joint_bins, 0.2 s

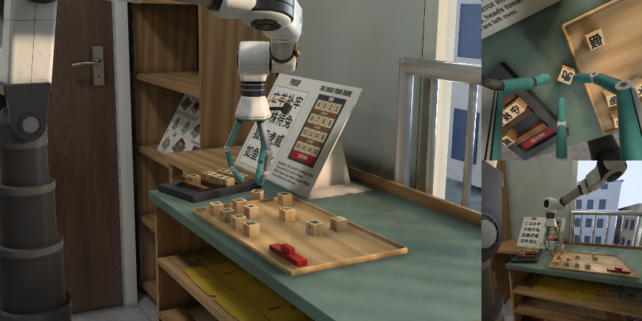R joints 83 22 -108 76 -93 68 24, 547 -31 836, 0 0 -100, -85 -52 0, 42, tips 0 -27 200, 24 13 200, -24 13 200. Torso joints 435. Base. Camera -399 -1488 1267, 52 83 -22, 85 -53 0

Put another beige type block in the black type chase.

127 130 129 128 128 127 118 61 128 128 128 128 128 128 128 128 128 128 128 128 128
